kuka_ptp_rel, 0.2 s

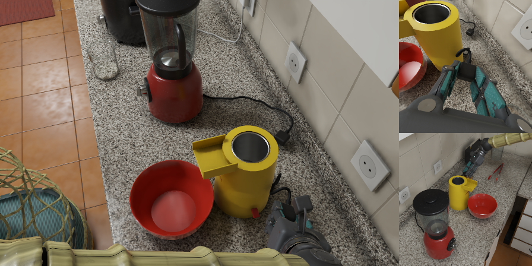R joints 141 45 2 79 11 -58 94, 825 -524 161, 30 63 -72, 80 -57 -17, 35. Torso joints 601. Camera 580 -730 788, 19 58 -79, 95 -30 1

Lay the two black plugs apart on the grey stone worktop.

PTP_REL {A1 4.18, A2 2.63, A3 -3.70, A4 6.66, A5 -1.22, A6 4.76, A7 -2.04}
GRIP(25.6)
